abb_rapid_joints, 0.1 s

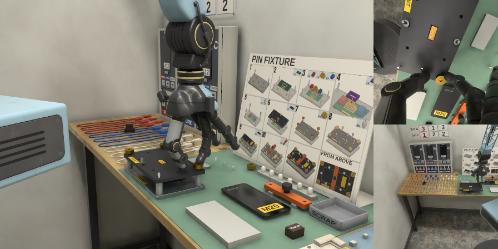R joints 4 33 -5 128 8 19 -2, 558 -72 73, 1 0 -100, 97 -25 1, 30, tips 0 -24 175, 30 122 159, 0 29 179, -30 125 157. Torso joints 516. Base. Camera -136 -481 350, 83 50 -23, 52 -86 0
MoveAbsJ [4.1,32.7,-4.9,127.9,8.4,19.2,-1.9], vmax, fine, tool0;
g_MoveTo 30.0;
Set_thumb [0.0,-24.4,175.3];
Set_index [30.3,122.0,159.4];
Set_middle [0.0,29.0,179.2];
Set_ring [-30.3,124.5,156.9];
Set_torso [515.5];
Set_base [0.0,0.0,0.0];

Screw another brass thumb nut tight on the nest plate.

MoveAbsJ [7.3,32.7,-4.8,128.2,7.9,19.3,-4.2], vmax, fine, tool0;
g_MoveTo 25.1;
Set_thumb [0.0,-25.2,174.9];
Set_index [30.3,126.0,155.4];
Set_middle [0.0,22.4,177.9];
Set_ring [-30.3,123.7,157.7];
Set_base [0.1,0.0,-0.1];
